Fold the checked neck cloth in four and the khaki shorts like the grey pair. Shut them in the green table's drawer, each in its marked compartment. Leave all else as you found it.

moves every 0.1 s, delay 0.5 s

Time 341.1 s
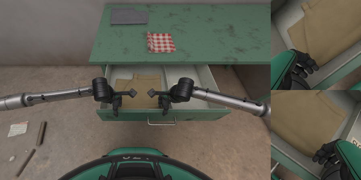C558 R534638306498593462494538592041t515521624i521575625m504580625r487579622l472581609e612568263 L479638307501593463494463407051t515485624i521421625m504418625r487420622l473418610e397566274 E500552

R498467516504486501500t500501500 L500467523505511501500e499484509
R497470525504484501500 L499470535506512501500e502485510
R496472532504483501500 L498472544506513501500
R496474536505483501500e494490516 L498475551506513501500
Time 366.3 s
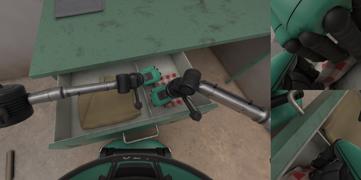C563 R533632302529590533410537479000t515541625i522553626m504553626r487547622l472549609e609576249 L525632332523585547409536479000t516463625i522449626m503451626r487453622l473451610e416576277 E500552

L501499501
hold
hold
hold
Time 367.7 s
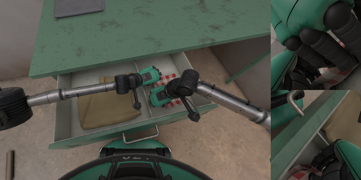C563 R532632301530589533410538479016t515533624i521563626m504565625r487567623l471567610e609577250 L524633332524585548410538478014t515468624i521439626m504439625r487438622l470434611e415577275 E500552

R497497499 L497497499500500499500
R496495499 L495495499
R494492498 L493492498
R492489497 L492490497
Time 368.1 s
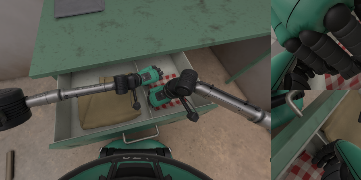C563 R531631301532589533411540479035t515522624i521572625m504572625r487572622l472574609e608577250 L524632332525584547410539478035t515478624i521428625m504429625r487429622l472427609e414577275 E500552

R491487497 L492488497
R492487498 L492487498
R493487499499500501500 L493487499500500501500
R494486499499500502500 L494486499499500502500
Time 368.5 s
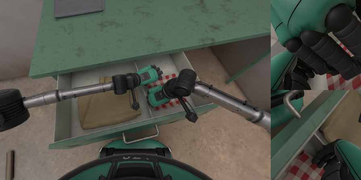C563 R530630301532588534411541479034t515522624i521571625m504571625r487572621l472574609e607578251 L523631332526584548411540479035t515478624i521428625m504428625r488428622l472427609e413577274 E500552

R495485499499500502500 L495485499499500503500
R496485499499500503500 L496485499499500503500
R496485499 L497485498499501503500e496483510
R497486499500500503500 L497486499e496483510
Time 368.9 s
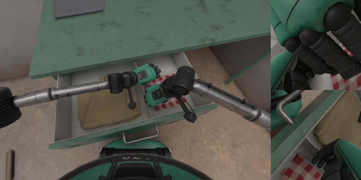C563 R527626300532588534411541479034t515522624i521571625m504571626r487572621l472574609e605579253 L520626331526584548411540479035t515478624i521428625m504428625r488428622l472427609e409574274 E500552

R498488499 L498488500500500502500e497487507
R499492500499500502500 L499492500500500502500e499492504
R499495500 L500495499
R500498500500500500500
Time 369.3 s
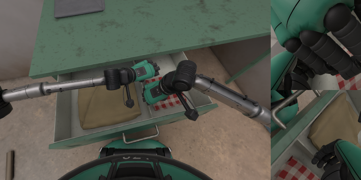C563 R525620300529590533410537478034t515522624i521571625m504571626r487572621l472574609e604579255 L517620330523585547410537478035t515478624i521428625m504428625r488428622l472427609e406569276 E500552

hold
hold
L500499500
R500495500e500495500 L500494500e500500496
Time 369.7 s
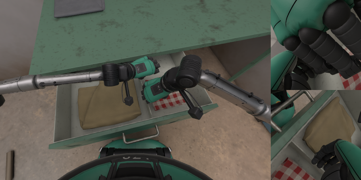C563 R523615299526591532409534478034t515522624i521571625m504571626r487572621l472574609e605578256 L516615330521586547409534478035t515478624i521428625m504428625r488428622l472427609e405563279 E500552

R500486500e500485499 L500485500e501496491
R500477500501500500500e500475498 L500476500e502489487
R499472499e500470498 L500472500e503484487
R500471499e500470499 L500471499e503482489
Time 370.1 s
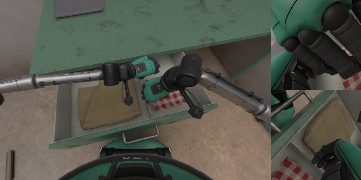C563 R523614299526591532409534478034t515522624i521571625m504571626r487572621l472574609e605578256 L516615330521586547408534479035t515478624i521428625m504428625r488428622l472427609e405563280 E500552

R500475500e500472498 L500475499e503481491
R500479501e500474497 L500479500e503481491
R500480500e499474496 L500480501e503481492
R500480499e500474496 L500479500e503481492
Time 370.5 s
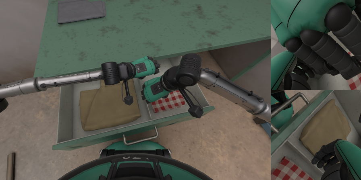C562 R523614302526591533409535478034t515522624i521571625m504571626r487572621l472574609e605577257 L516614332521586547408534479035t515478624i521428625m504428625r488428622l472427609e405566279 E500552

R500480499e500475497 L500480499e503483491
R500483500e499476497 L500484500e504485491
R500489500499500500500e499481496 L500491500e505490491
R500497500 Le503497493
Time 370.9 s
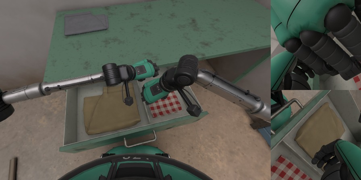C559 R523614307526591533409535478034t515522624i521571625m504571626r487572621l472574609e605577262 L516615337521586547408534478035t515478624i521428625m504428625r488428622l472427609e406569279 E500552

L500501499
hold
hold
hold
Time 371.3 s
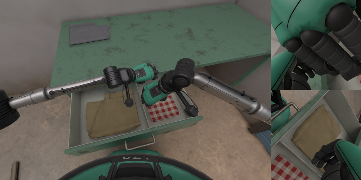C557 R523617311527591533409535478034t515522624i521571625m504571626r487572621l472574609e604578265 L516618341521586547408534478035t515478624i521428625m504428625r488428622l472427609e408574280 E500552

L500498500 B497500500
B486500500
B469500500
B454500500
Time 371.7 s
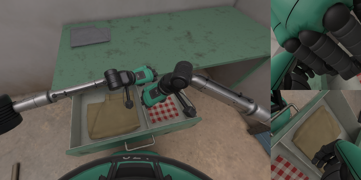C556 R523619311526591532409534478034t515522624i521571625m504571626r487572621l472574609e604577265 L516620342521586547408534478035t515478624i521428625m504428625r488428622l472427609e408575279 E500552

B446500500
B445500500
B451500500
B464500500
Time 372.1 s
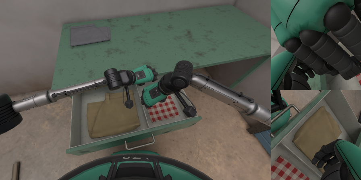C557 R523619310526591532409534478034t515522624i521571625m504571626r487572621l472574609e604577264 L516620341521586546408534478035t515478624i521428625m504428625r488428622l472427609e408574278 E500552

B482500500
L500502504499500500500
hold
hold
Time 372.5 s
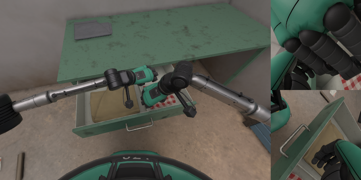C556 R523619312526591533409534478034t515522624i521571625m504571626r487572621l472574609e604577269 L516619342521586547408534479035t515478624i521428625m504428625r488428622l472427609e408575283 E500552

hold
hold
hold
hold
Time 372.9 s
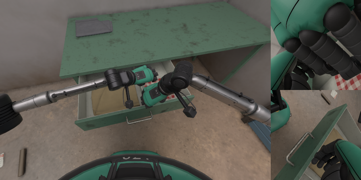C556 R523619311526591533409534478034t515522624i521571625m504571626r487572621l472574609e604577265 L516619342521586547408534478035t515478624i521428625m504428625r488428622l472427609e408575279 E500552

hold
hold
L500499500
Rt500504500i500496500m500496500r500496500l501496500 L499499499
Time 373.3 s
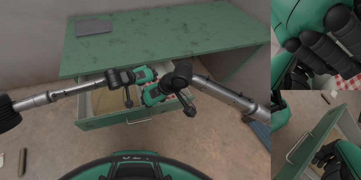C556 R523619311526591532409534478034t515522624i521571625m504571626r487572621l472574609e604577265 L516619342521586547408534478035t515478624i521428625m504428625r488428622l472427609e408575280 E500552

R502499500500502501500t500505500i500495500m500495500r500495500l501495500 L497499499500499500500
R504500501499504503500t500505500i500495500m500494500r500495500l500495500 L494500498499498500500
R506500501498505505500t500504500i500495500m500494500r500495500l500495500 L490499497498497500500
R508500501498507506500t500504500i500495500m500494500r500495500l500495500 L487499497498497499500
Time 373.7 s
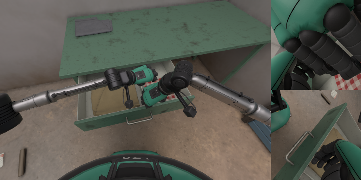C556 R523619311526591532409534478034t515522624i521571625m504571626r487572621l472574609e604577264 L516620342521586546408534478035t515478624i521428625m504428625r488428622l472427609e408575279 E500552

R510499501498509507500t500504500i500495500m500494500r500495500l500495500 L484498496498496499500
R511500501498511508500t500504500i500494500m500494500r500495500l500495500 L481498495498495499500
R513501501498512510500t500504500i500494500m500494500r500495500l500495500 L477498494497494499500
R514501501497513511500t500504500i500494500m500494500r500495500l500494500 L474498494496494499500
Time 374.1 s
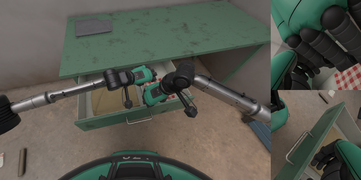C556 R524619311525592531407532481024t515527624i521566625m504566626r487567621l472569609e605577264 L515619341520587546409534476035t515478624i521428625m504428625r488428622l472427609e408575278 E500552

R514502502497514511500t500504500i500494500m500494500r500495500l500494500 L473497493496494499500
R514502502497514511500t500504500i500494500r500495500l500494500 L473498493496494499500
R515503502497514511500t500505500m500497499r500495500l500495500 L472498493496493499500
R515503501496514512500t500505500 L471498493497493500500
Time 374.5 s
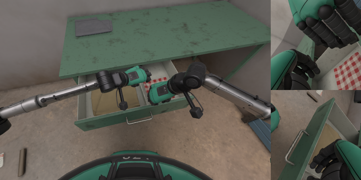C556 R528619312519595525403521493012t515532624i521559626m504558626r487560622l472562609e610575258 L507619339518588545411534470035t515478624i521428625m504428625r488428622l472427609e403575274 E500552

R514504501496514512500t500505500 L470497493497493500500
R514504501497514511500t500502499i500498499 L470498493496494499500
R514504501497514511500t501511496i499493497m500497499 L470497493496494499500
R514505501497514511500t502519492i499488495m500495498 L470498493496493499500
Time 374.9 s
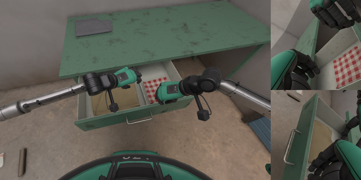C556 R534620312507598518401505512000t515537624i521553626m504551626r487554622l472555610e617570250 L496618336516590541415534460035t515478624i521428625m504428625r488428622l472427609e395572268 E500552

R514505501497514511500t501510497i500494498m500498499 L469498492496493499500
R514505501498515510500t501502499i500497499m500501500 L469498492496493499500
R515506500501516507500t500501499i500497499 L468497492496493499500
R515506500504517505500t500501499 L467497492496492499500
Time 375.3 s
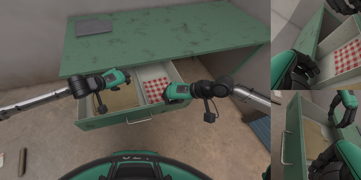C556 R538622312496599513405492529000t515540625i521551626m504550625r487551622l472552609e622563243 L485617334514591539419533452035t515478624i521428625m504428625r488428622l472427609e388568260 E500552

R514506499505516504500m500499500 L466498492495492499500
R512506499504515504500 L467497492495492499500
R511507499504515504500 L466497492496492499500
R512509499505517504500 L464497491496492499500
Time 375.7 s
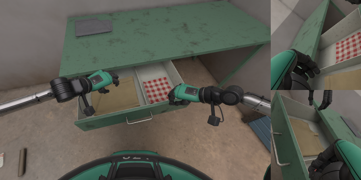C556 R544624313482598512417478551000t515542624i521551626m504550625r487551622l472552609e626555238 L471616330511593534425531441035t515478624i521428625m504428625r488428622l472427609e381561252 E500552

R514511499505518504500t501503500i499497499 L463498491495492499500
R514513499505518504500 L463497491495492498500
R510514499505518503500 L464497492495492498500
R507517499505518503500 L465498492495492499500
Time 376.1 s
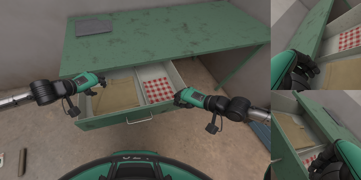C556 R550626313480596522432471567000t515541624i522551626m504549625r487551622l472552609e628548234 L457615327509595530433528431035t515478624i521428625m504428625r488428622l472427609e376550245 E500552

R504521499507515504500 L467498492496492499500
R501526499510512505500 L468498492496492499500
R499531499512509505500 L471498493496493499500
R499535500512508504500 L475498494497494499500
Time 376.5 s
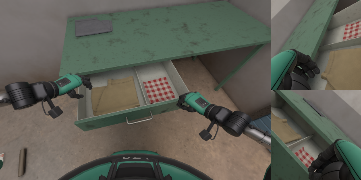C556 R555631313481592533452462579000t515541624i521551626m504549625r487551622l472552609e621563216 L442614323509597525442525422035t515478624i521428625m504428625r488428622l472427609e372537238 E500552

R499535501510506503500 L480499496497496500500
R499530501509505502500 L484499497498497500500
R500523501507504502500 L488500497498497500500
R499517501505503502500 L491499498
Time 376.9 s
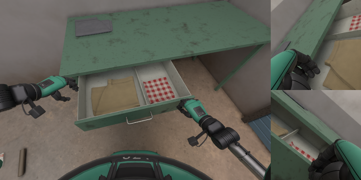C556 R557640313484587547471450582000t515541624i521551626m504549625r487551622l472552609e603579199 L428613319508598520452521415035t515478624i521428625m504428625r488428622l472427609e373525233 E500552

R499509500 L496499498499499500500
hold
L500500500
hold
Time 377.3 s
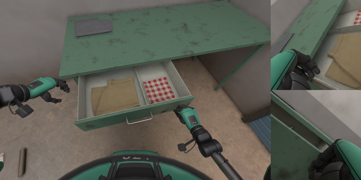C556 R556653314485578560480438576000t515541624i521551626m504549625r487551622l472552609e588589196 L420613317507598517457518412035t515478624i521428625m504428625r488428622l472427609e374518230 E500552

hold
R500500503
R499500506
R498500509
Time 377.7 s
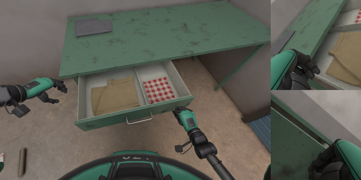C556 R556656314485576563482435574000t515541624i521551626m504549625r487551622l472552609e584591197 L418612317507598516458517411035t515478624i521428625m504428625r488428622l472427609e374517230 E500552

R497499512
R496499516
R495499519
R495500521
R494499525m500504502
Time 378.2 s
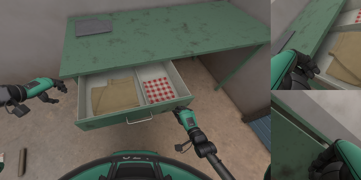C556 R556656315485576563482435574000t515541624i521551626m504549625r487551622l472552609e584592198 L418612317507598516458517411035t515478624i521428625m504428625r488428622l472427609e374517230 E500552

R493500530t500504498i500499499
R493500532r500502501
R493500532
R493500531
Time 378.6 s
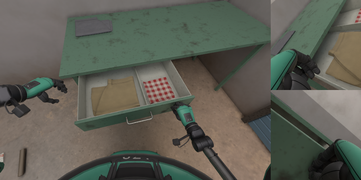C556 R555656321485576563482436574000t515541624i521551626m504545623r487551621l472552609e583594202 L418612317507598516458517411035t515478624i521428625m504428625r488428622l472427609e374517230 E500552

R493500530
R493499530
R493499531i500498500
R493499531
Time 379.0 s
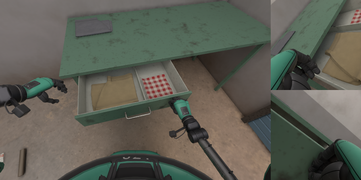C556 R552656330485576563483435574000t515539624i521550625m505544622r488549621l472552609e581598210 L418612317507598516458517411035t515478624i521428625m504428625r488428622l472427609e374517230 E500552

R493499531m499506503
R493499531
R493499531
R493499531
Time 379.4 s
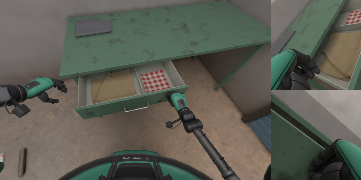C556 R550656341485576563483435574000t516539624i521550625m505543622r488549621l472552609e580601219 L418612317507598516458517411035t515478624i521428625m504428625r488428622l472427609e374517230 E500552

R493499531
R494499531
R494499531
R494499531t500504499
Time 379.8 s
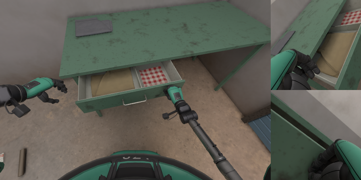C556 R547656351485576563483435574000t515539624i521549625m505543622r488549621l472552609e578603228 L418612317507598516458517411035t515478624i521428625m504428625r488428622l472427609e374517230 E500552

R494499531m499507503
R494499531
R494499531
R494499530
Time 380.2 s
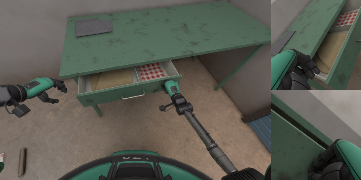C556 R545656361485576563482435574000t515539624i521549625m504543622r488548621l472552609e575603239 L418612317507598516458517411035t515478624i521428625m504428625r488428622l472427609e374517230 E500552

R494499530
R494499530
R495499528
R495499526
